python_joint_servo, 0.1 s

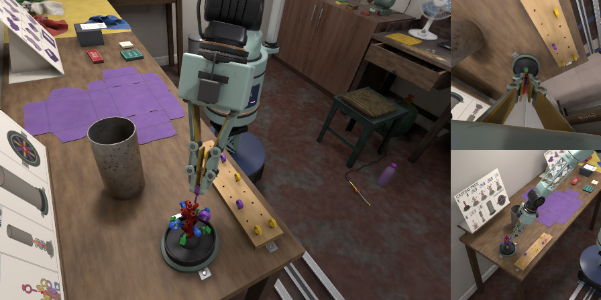R joints 37 32 108 -12 17 -161, 705 -532 158, 29 -29 -91, 71 70 0, 7. Torso joints 33. Base. Camera 1030 -699 579, -61 42 -67, 49 87 8
arm.servo_j([0.645, 0.550, 1.878, -0.201, 0.294, -2.816])
arm.gripper.move(0.007)
torso.move(0.033)
base.move(0.000, 0.000, 0.000)

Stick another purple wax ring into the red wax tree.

arm.servo_j([0.644, 0.557, 1.877, -0.231, 0.280, -2.785])
arm.gripper.move(0.000)
